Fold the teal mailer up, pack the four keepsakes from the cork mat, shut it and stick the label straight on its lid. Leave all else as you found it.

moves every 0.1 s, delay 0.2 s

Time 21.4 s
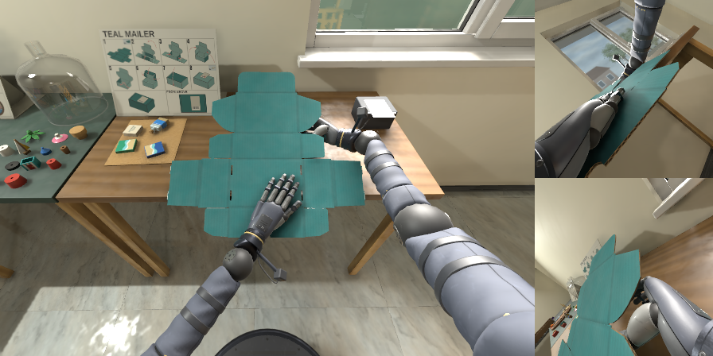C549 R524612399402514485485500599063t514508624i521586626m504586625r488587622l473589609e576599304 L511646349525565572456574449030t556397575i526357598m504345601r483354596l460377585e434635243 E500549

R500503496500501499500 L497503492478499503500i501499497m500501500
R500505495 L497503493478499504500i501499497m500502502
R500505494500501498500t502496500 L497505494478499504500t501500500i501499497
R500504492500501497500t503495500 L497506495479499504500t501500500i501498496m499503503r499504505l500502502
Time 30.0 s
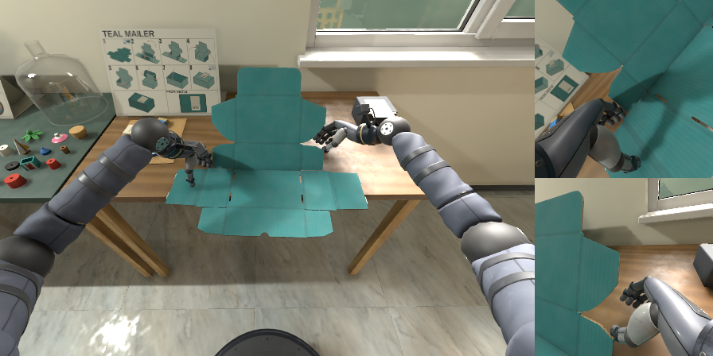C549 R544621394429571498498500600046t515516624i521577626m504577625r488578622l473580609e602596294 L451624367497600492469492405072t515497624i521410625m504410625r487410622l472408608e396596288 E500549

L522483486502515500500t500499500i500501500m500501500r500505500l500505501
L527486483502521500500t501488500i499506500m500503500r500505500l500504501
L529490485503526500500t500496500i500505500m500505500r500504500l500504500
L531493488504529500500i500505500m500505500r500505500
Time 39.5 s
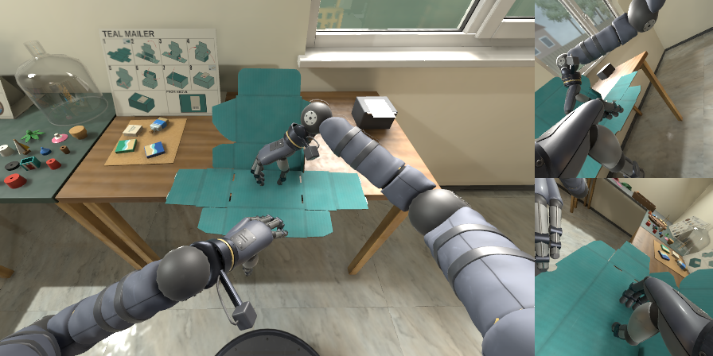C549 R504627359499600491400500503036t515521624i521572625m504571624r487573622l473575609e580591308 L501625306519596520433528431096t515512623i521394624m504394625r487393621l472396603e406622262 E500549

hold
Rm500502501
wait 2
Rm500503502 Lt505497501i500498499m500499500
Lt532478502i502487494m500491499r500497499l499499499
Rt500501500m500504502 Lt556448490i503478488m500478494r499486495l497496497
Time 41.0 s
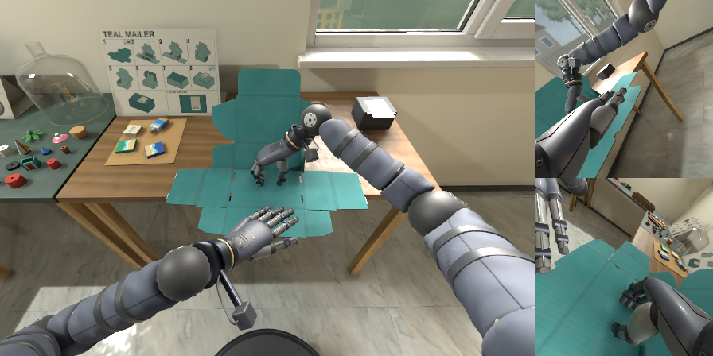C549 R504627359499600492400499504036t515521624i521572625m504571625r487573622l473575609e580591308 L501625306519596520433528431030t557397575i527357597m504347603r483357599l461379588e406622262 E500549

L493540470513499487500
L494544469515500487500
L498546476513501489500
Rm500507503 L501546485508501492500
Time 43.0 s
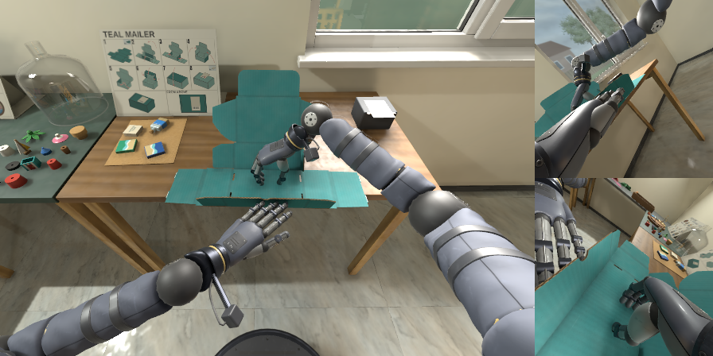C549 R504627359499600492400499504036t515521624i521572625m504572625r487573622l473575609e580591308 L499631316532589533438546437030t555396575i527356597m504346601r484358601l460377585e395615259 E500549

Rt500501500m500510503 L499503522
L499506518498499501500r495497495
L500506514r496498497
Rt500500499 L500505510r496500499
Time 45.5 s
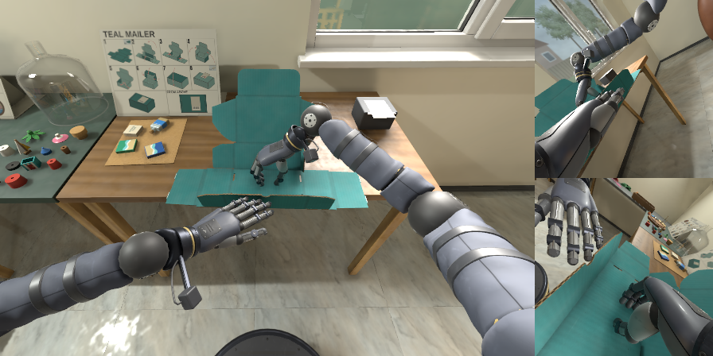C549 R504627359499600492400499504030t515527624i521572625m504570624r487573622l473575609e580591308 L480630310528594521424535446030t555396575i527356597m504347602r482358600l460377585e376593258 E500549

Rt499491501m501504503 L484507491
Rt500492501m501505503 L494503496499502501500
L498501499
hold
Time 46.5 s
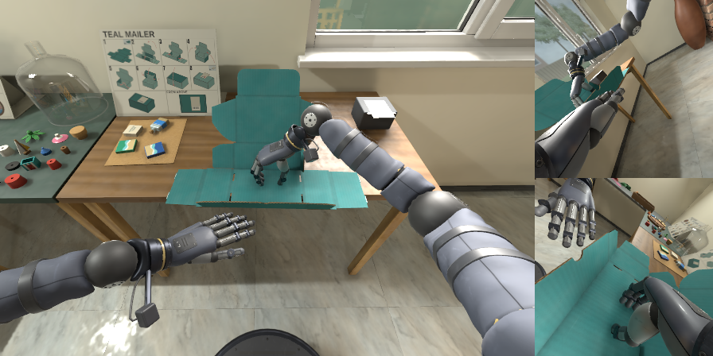C549 R504627359499600492400499504038t515519624i521572625m504571625r487573622l473575609e580591308 L474632306527595517420533450034t566406581i526362603m504350606r483357599l460377585e369582253 E500549

Rt500501501m500507503 Lt457590540i496526517m500533516r504530519l509513513
Rt500501500 Lt445572522m500528509r503521512l509515513
Lt457539505i499511505m500516503r501514506l506510508
Rm499507502 Lt481520497r501508503l503506504
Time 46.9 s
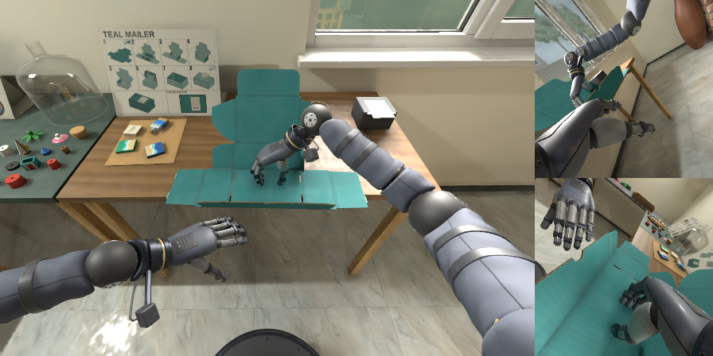C549 R504627359499600492400499504037t515520625i521572625m504572625r487573622l473575609e580591308 L474632306527595518420533450091t539493626i521389622m504386624r487385619l469389598e369582253 E500549

Rt500501499 Lt490508497
R500507498501500499500t500502499 L497499503496495497500t494492500i500508501m500509500r500511501l501507504
R500506498505500499500 L491496505489487492500t496484501i500512501m500513501r500512500l501510505
R501506498508500499500t501502500 L487493507485481489500t498484501i500510500m500513500r500511500l500511505
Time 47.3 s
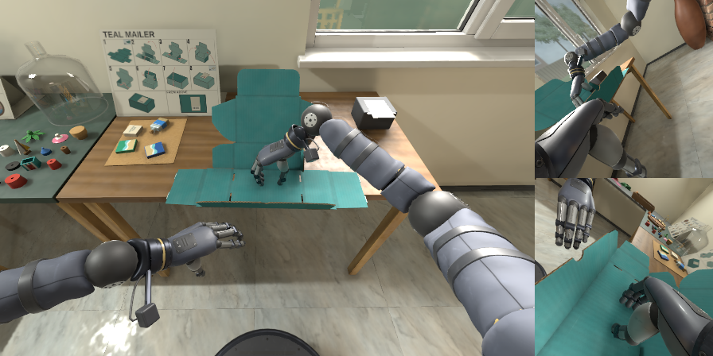C549 R504627359499600494400499504037t514520624i521572625m504572625r487573622l473575609e581592308 L473632306529594516422533447096t517509624i521397625m504396625r488395622l472399604e369581253 E500549

R500506498509500499500t501502500 L486491509484478489500t499488500i500506499m500512500r500511500l500512503
R500506498508500499500t501502500m500507502 L486491510483478489500t500489500i500507499m500512500r500512500l500512501
R500506499507500499500 L486491511483479488500t500490500i500511500m500512500r500512500l500507500
R500506499506500500500i500501500m500504501 L486491512483479488500t500496500i500511500m500510500r500511500l500504500
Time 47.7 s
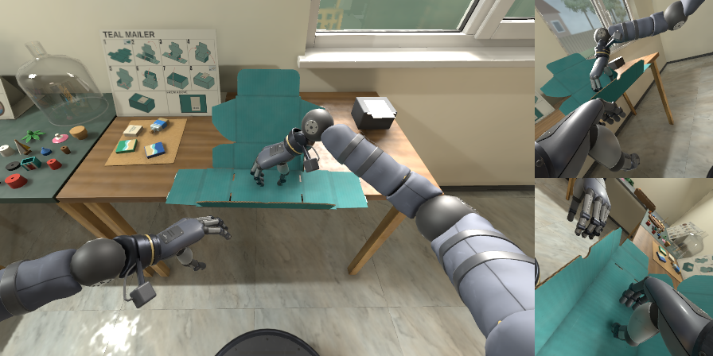C549 R504627359500600507400500503038t515520624i521572625m504575626r487573622l473575609e585593306 L468628309541591505448528419064t515490624i521410626m504413625r488411622l472416610e367577248 E500549

R501506499504500500500t500503500m500502501 L486490512484479488500t500498500i500505500m500505500r500505500l500502500
R501506500502500499500m501500500 L486491513484479489500t500498500i500504500m500503500r500504500
Ri500502501m501498500 L485493515485481490500t500497500
Rm501497499 L487496521488485492500t501486498i500508499m500504499
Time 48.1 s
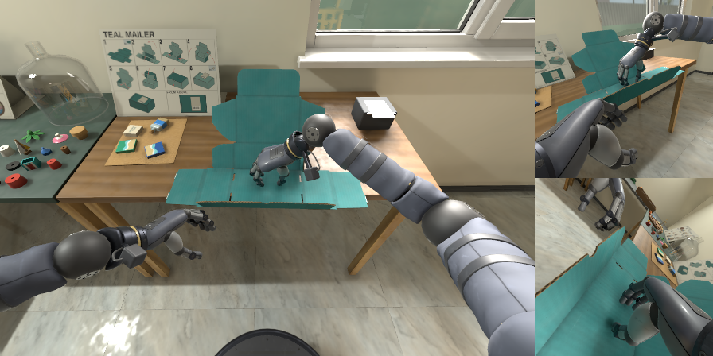C549 R504627359500599514400499503039t515521624i521572625m504578627r487573622l473575609e587594304 L463623313556583498480512403049t515485625i521420626m504422625r488421622l472420609e365573245 E500549

Rm500497499 L491498528492490494500t500496500i500503500m500502500
Ri501503501m500497499 L496499534496495496500t500502500i500500499m500499500
Rt500501500m499497499 L502499537499498496500i500497500
L508498535500499495500e512524522
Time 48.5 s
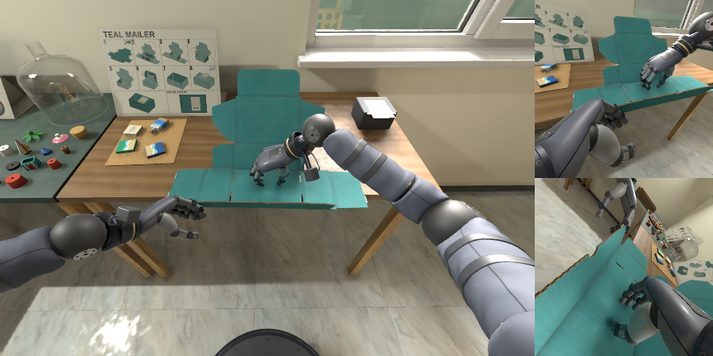C549 R504627359500599514400499503036t515522624i521571625m504574626r487573622l473575609e587594304 L459622324565576498497500400039t515479624i521425625m505424625r488422622l472420609e366576248 E500549

L515496529500500494500t500502500e512522522
Ri500504501 L518495519500500495500
Rt499500500 L519494510500500497500
R501507500500500499500i500505501 L517494504500500498500i501498501
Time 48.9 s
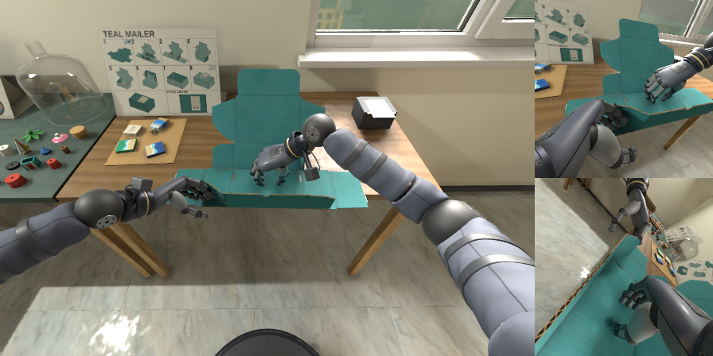C549 R504627359500599514400499503034t515523624i521571625m504572625r487573622l473575609e587594304 L465619337571570498497500400045t515483624i520424625m504423625r488422622l472420609e371585257 E500549

Rt500499500 L514495500
L514496499t500495500i501504500m500505500r500505500l500505500
L517497499i500506500
Rt500498500i500506501 L519498499t500489500i500512500m500512500r500512500l500512500
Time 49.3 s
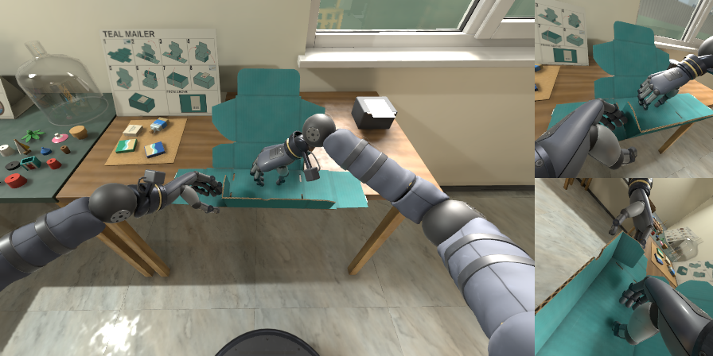C549 R504627359499599514400499503034t515523624i521571625m504572625r487573622l473575609e587594304 L471617337572570498497500400044t515483624i521423626m504423625r488423622l472421609e375590260 E500549

L519500500t500493499i500504499m500501500r500506500l500505500
L516501502t501484496i500509498m500504499r500506500l500505500
Ri500507501 L510500502t503475492i500512496m500504498
L505501502t504472489i500516495m500507497
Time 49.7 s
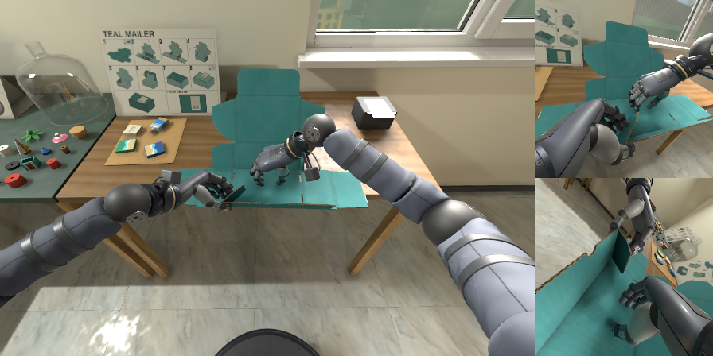C549 R504627359499599514400499503035t515521624i521571625m504572625r487573622l473575609e587594304 L479617336572570498497500400022t515470623i521433625m505431625r488433622l472430609e380596264 E500549

L503501503t502487496i500509497m500503499
L502500504t500502502i500505499m500502500r500504500l500505500
Ri500507501 L503500503i499506499
L503501502t501497499i499507498m500502500
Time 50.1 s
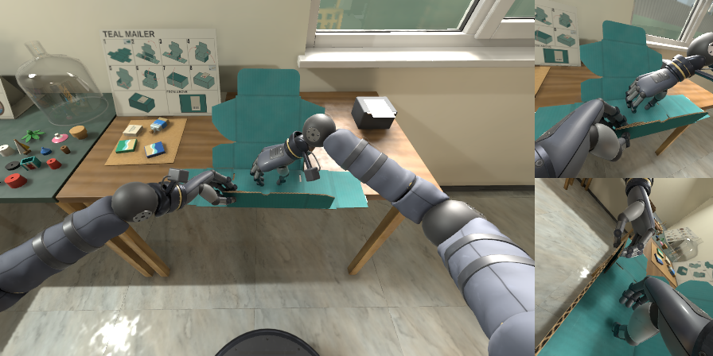C549 R504627359499599514400499503036t515521624i521571625m504572625r487573622l473575609e587594304 L480617337572570498497500400005t515458620i521440623m505436623r488435622l472432609e381597266 E500549

Ri500508501 L502501502t502490496i500506499m500503500
L502501503t503485494i500506498m500503499
L503501503t503483493i500508497m500503499
Lt503483492i500509496
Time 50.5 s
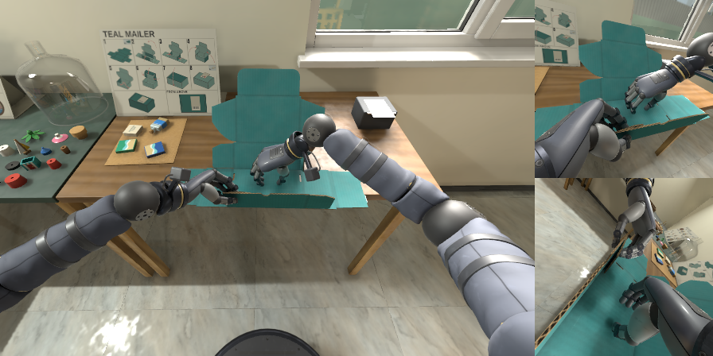C549 R504627359499599514400499503036t515521624i521571625m504572625r487573622l473575609e587594304 L481617338572570498497500400004t515460621i521442623m505439623r488438622l472436609e382598267 E500549

Ri500509502 L504501502t503481492i500513496m500505500r500503500l501503500
Li500514495m500505499r500504500
L504501502t503481492i499515495m500505499l500504500
Lt503479491i499516494m500506498r500503500l500503500
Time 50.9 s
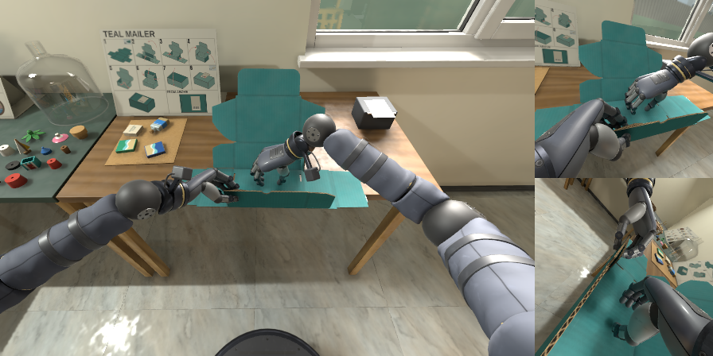C549 R504627359499599514400499503037t515521624i521572626m504572625r487573622l473575609e587594304 L481616338572570498498500400002t515459621i522442623m504442623r488441622l473439609e382599267 E500549

Ri501508501 Ll500503500
Rt500501500 Lt503478490r500502500
Ri501509501 Lt501488496i499508498m500503499r500501500l500501500
Lt500500499i499500500m500499500r500499500l500499500
Lt500501500i499498500m500498500r500498500l500497500
Lt500502500i500497500m500497500r500496500l500495500
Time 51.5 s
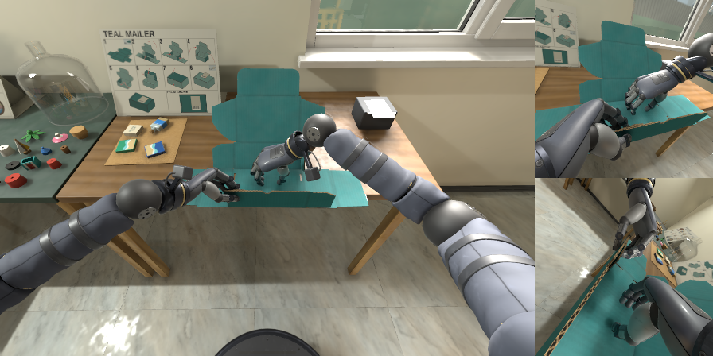C549 R504627359499599515400499503036t515522624i521572626m504572625r487573622l473575609e587594304 L481616338572570498498500400003t515461622i521443624m504442623r487443622l472442609e383599267 E500549

Lt500502500i500496500m500496500r500495500l500494500
L499501501l500496500
Ri501507500 Lt501501499
Li500499499
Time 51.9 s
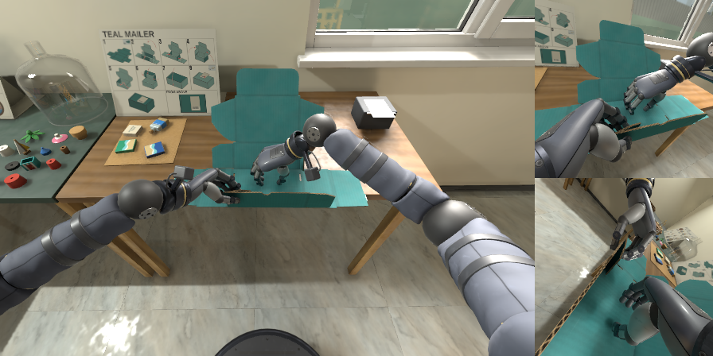C549 R504627359499599515400499503036t515522624i521573626m504572625r487573622l473575609e587594304 L482616338572570498497500400012t514465622i521438624m504438623r487437622l472436609e383599267 E500549

L499501502
Rt500499500 L497501502500499500500t501498499
Ri501506501 L492500502t501501501i500497501m500498501r500501499l500501500
L486500502t501488497i499504499m500501500
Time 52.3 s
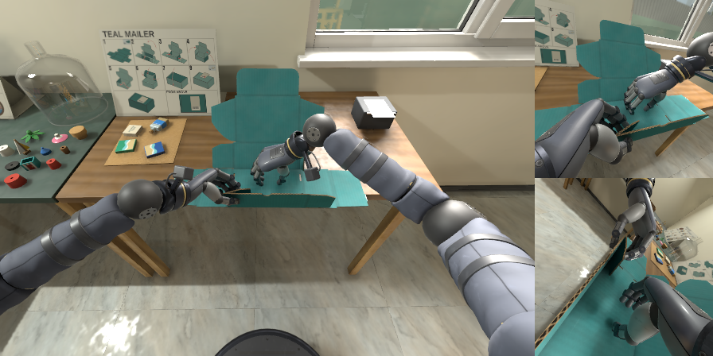C549 R504627359500599515400499503036t515522624i521574625m504572625r487573622l473575609e587594304 L481617338572570498498500400014t515467622i521437623m504438623r487437622l472435609e382599267 E500549

Ri501505501 L479500503t502476491i499512497m500504499
L470500504t502474489i499514496m500506498
L463500509500499501500t500492497i500504499m500501500
Ri501500501 L458499517t499511503i501495501m500497501
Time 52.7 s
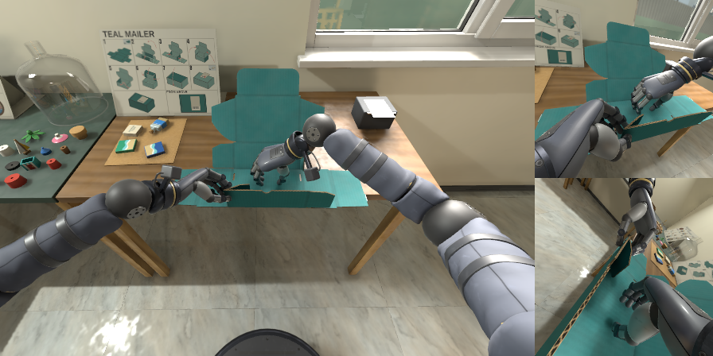C549 R504627359499599515400499503039t515521624i521578626m504572625r487573622l473575609e587594304 L473616339572570499498500400000t516455619i520440623m504440623r488438621l472436609e377593263 E500549

Ri500493500 L459499527500500502500t500513503i501493501m500497500r500498500l500498500
Ri500491500 L465500537500500503500t500515504i500492502m500494501r500494500l500494500
Ri500489500 L473501545500500503500t500511502m500494501r500493500l500492500
Ri500487500 L482502550499500503500t499508502i500497501
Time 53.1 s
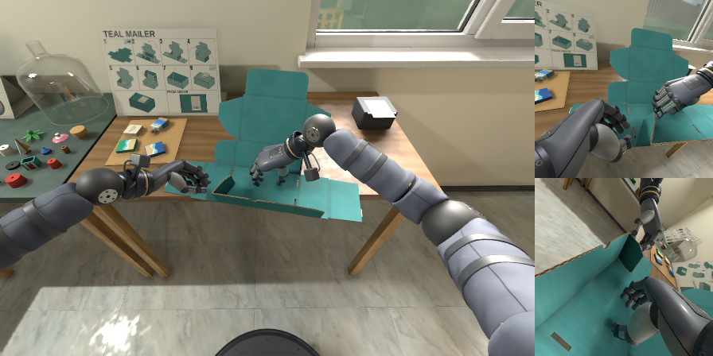C549 R503627359499599515400498503042t515521624i522582626m504572625r487573622l473575609e587594304 L455616352569572499499500400019t516469623i521434625m504435624r487434621l472433609e373585262 E500549

Rt500501500i500486499 L491502553500500503500
Ri500485498 L498502555500500503500m500499501
Ri500484498 L501502555500500503500t500501500i500499500r500499500e530505542
Ri500486498 L503503555500499503500e532500542
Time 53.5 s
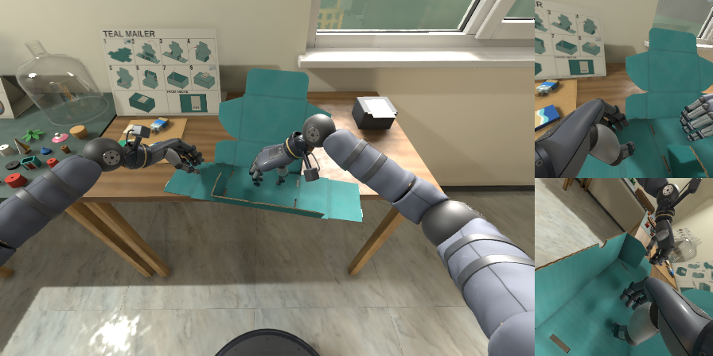C549 R503627359498599515400498503038t515521624i521577626m504572625r487573622l473575609e587594304 L451617372567574498498500400028t515475624i521432625m504431625r487431621l472428609e382590277 E500549

L506505550501499503500t500501500
Rt500499500 L511508542
L517509531
Ri499497499 L523507519500499501500
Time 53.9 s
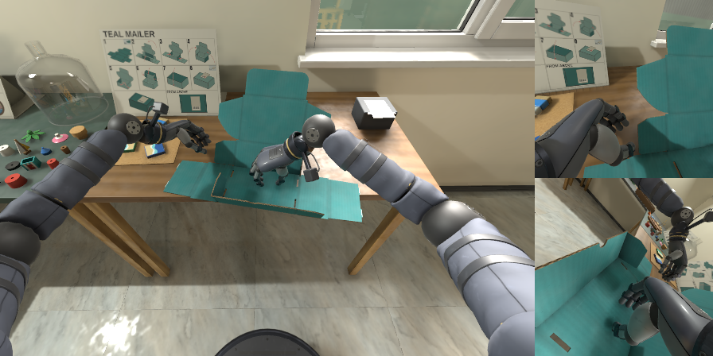C549 R503627359499599515400499503032t515522624i521567625m504572625r487573622l473575609e587594304 L453619393565576498498500400029t515475624i521431625m504431626r487430621l472428609e396590294 E500549

Ri499498500 L522505509t500509500i500491500m500491500r500492500l500491500
Rt500498501i499499500 L516503501t500514500i500487500m500486500r500488500l500487500
Ri500501500 L510503497t501515500r500489500
Ri500503500 L504503495t502512500
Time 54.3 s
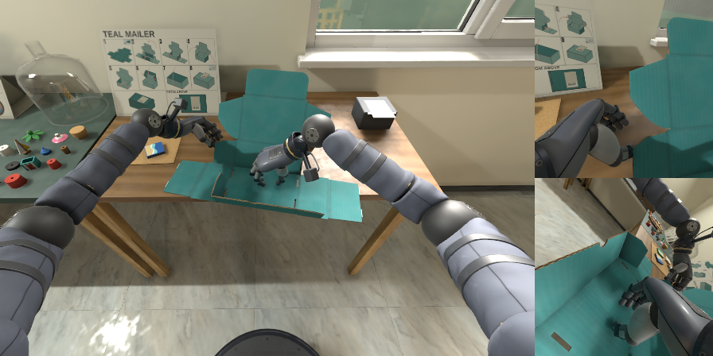C549 R504627359500599514400499503032t515522624i520566624m504572625r487573622l473575609e587594304 L461621398564576499498500400043t513481624i521423625m504424626r487423621l472420610e403591299 E500549

Ri501504501 L500502495t503509500
Rt500497501i501505501 L498501495
Rt500496501i501506501 L498501497t502503500
Ri500507501 Lt501501500
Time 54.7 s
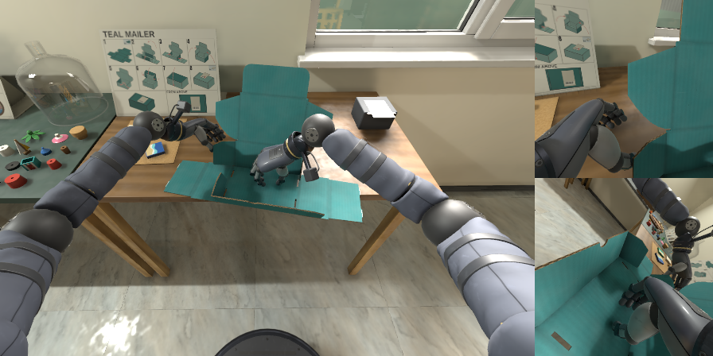C549 R504627359500599515400500503032t515523624i521567624m504572625r487573622l473575609e587594304 L462621396564577499498500400060t515493624i521418625m504417626r487418621l472415609e402591297 E500549

Rt500495500i500507501 Lt501499500
Ri500507501 Lt500498500
Rt500494500i500507501 Lt500498500
Ri500508502 Lt500498500
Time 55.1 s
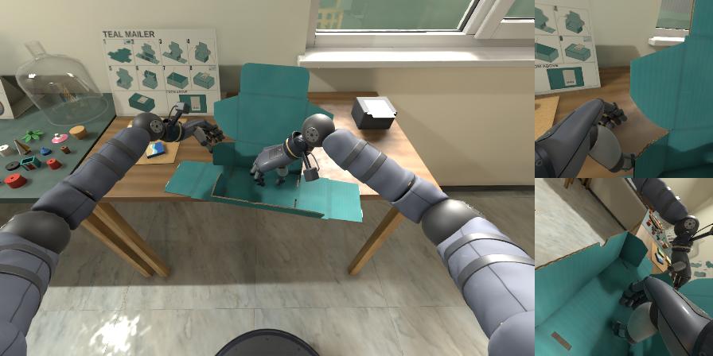C549 R504627359500599514400500503033t515522624i521569624m504572625r487573622l473575609e587594304 L462621395564577499498500400059t516492624i521418625m504417626r487418621l472415609e401591297 E500549

Ri501509502 Lt500498500
Rt501496501 L500501501t500498500
Ri501509502
Ri500510502 Lt500499500
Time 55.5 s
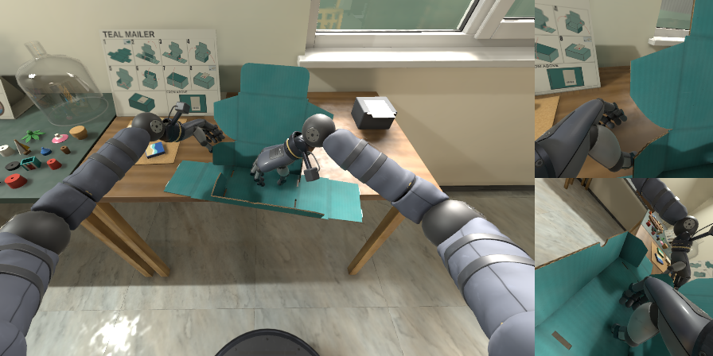C549 R504627359500599514400499503037t515519624i521570625m504572625r487573622l473575609e587594304 L461621395564577499498500400057t515490624i521418625m504417626r487418621l472415609e401591297 E500549

Rt501499500i500510501 L500501501
Rt501500500i500511501
hold
Rt501501500i500511501 L499501500
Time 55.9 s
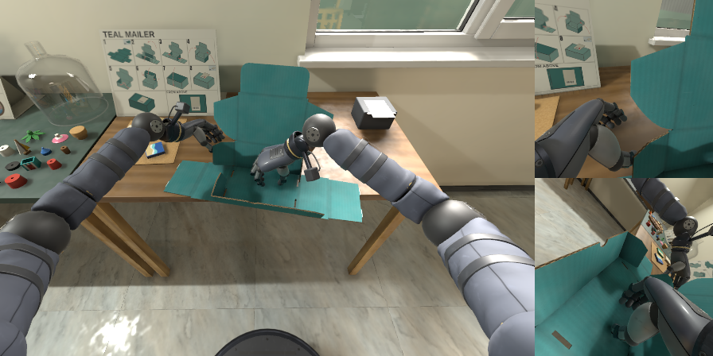C549 R504627359500599514400499503038t515519625i521571625m504572625r487573622l473575609e587594304 L461621395564577499498500400056t515488624i521418625m504417626r487418621l472415609e401591297 E500549

L499501498t501500500
L498502495
Rt500502500i501510501 L497502492t501501500
L497501488
L500501480500500498500
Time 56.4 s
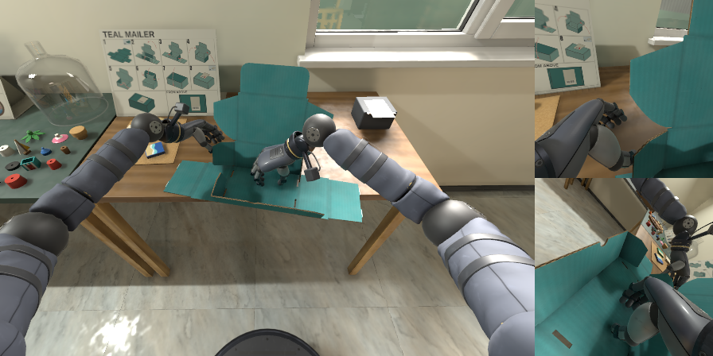C549 R504627359500599514400499503038t515519624i521572625m504572625r487573622l473575609e587594304 L461622394564577499498500400055t515488624i521418625m504417626r487418621l472415609e399592295 E500549

Rt500502500i501510502 L503501474500500495500t500502500
Rt500502500 L508499473499500489500
Rt500503500 L514497479499500482500e491512481
Rt500501500 L519497489499500477500t500503500
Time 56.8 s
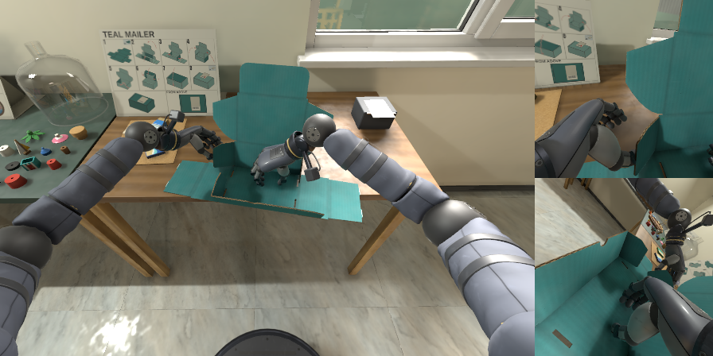C549 R504627359500599515400499503036t515521625i521572625m504572625r487573622l473575609e587594304 L462621383570571499499500400055t515488624i521418625m504417626r487418621l472415609e393595287 E500549

L521496498500500475500t501496500i500505500m500506499r500505500l500506500
Rt500499500 L522497503500500479500t501495500m500510500l500510500
L522498503499500485500t501489500i500510500m500512500r500510500l500511500
L522499500499500492500t500489500i500512500m500512500r500512500l500511500
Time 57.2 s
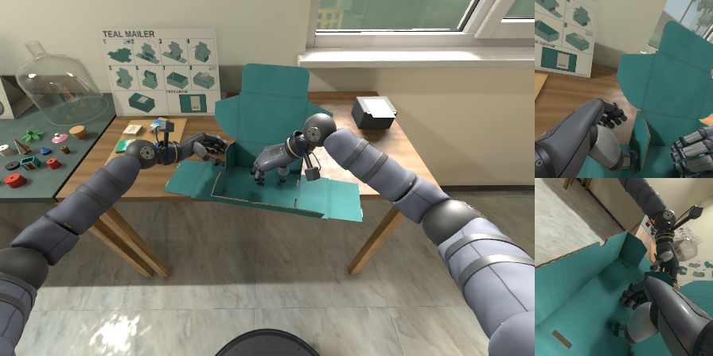C549 R504627359499599514400499503035t515522625i521572626m504572625r487573622l473575609e587594304 L471618380588547499499500400051t514487624i521420625m504420625r487420621l472419609e397603283 E500549

L522500495500501497500t500490500m500512500r500512500l500512500
L518502493t500490500i500513500m500512500r500512500l500512500
L511502495t500490500i500512500m500505500r500511500l501506500
Ri500510500 L504501498t500490500i500508500m500505500r500505500l501505500
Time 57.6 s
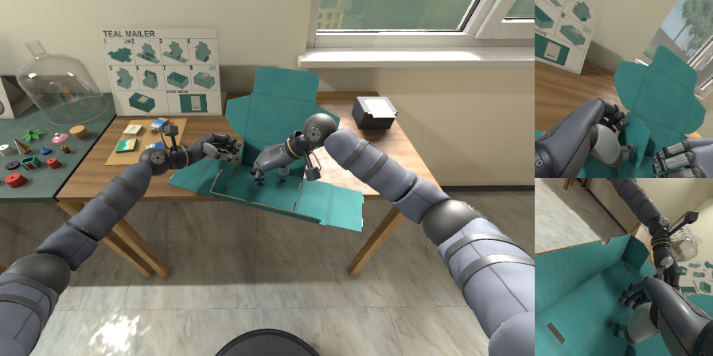C549 R504627359499599515400499503036t515521625i521572626m504572625r487573622l473575609e587594304 L480617379593537499499500400023t515474624i521433625m504438625r487435622l472436609e400606283 E500549

L502501499t500497500i500506500r500504500
L501502498t500496500i500503500
L501502498t501492497i500506498m500502499
L501501499t502480493i499511496m500505498
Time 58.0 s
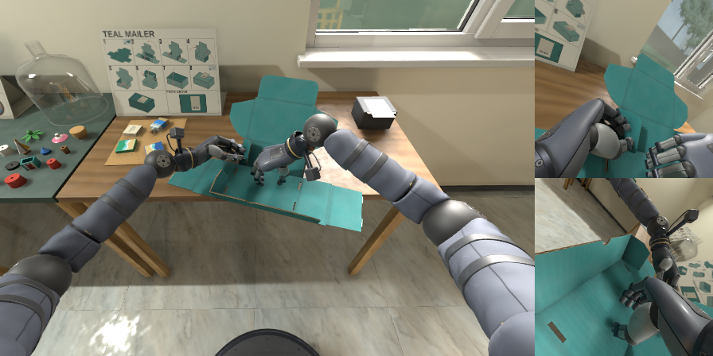C549 R504627359500599514400499503037t515521624i521574625m504572625r487573622l473575609e587594304 L481617378593537499498500400008t515466624i521442626m504443625r487442622l473441609e400606283 E500549

Ri500507501 L502501499t503478490i499512495m500506497
L502501498t501487495i500507498m500504499
Ri500506501 L502501498t500508503i501497501m500496502
L502501499t500510503i501496501
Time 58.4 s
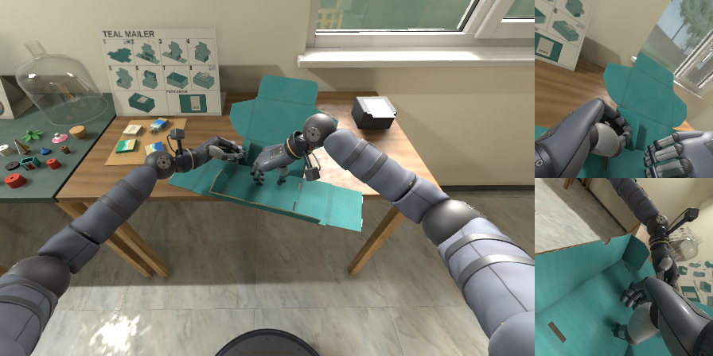C549 R504627359500599514400499503037t515521624i521574625m504572625r487573622l473575609e587594304 L482617377593538499498500400000t515454621i521446624m504447623r487443621l473441609e400606282 E500549

Ri501506501 L502502499t500509503i500497501
Ri501505501 L502501499t500504501r500499500
L501501499r500501500l500501500
Rt499500500 L501501498t501494499i499504499m500501500
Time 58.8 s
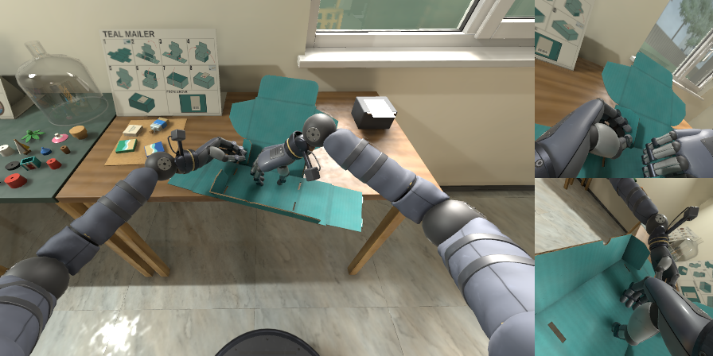C549 R504627359500599514400499503037t515521624i521574625m504572625r487573622l473575609e587594304 L482617376593538498498500400005t515463624i521443626m504444625r487443622l473441609e399606282 E500549

Lt501488496i499507497m500503499
Ri500504502 L501501500t502483494i499509496m500504498
Lt501489496i500506498m500503499
Lt501496499i500503499m500501500
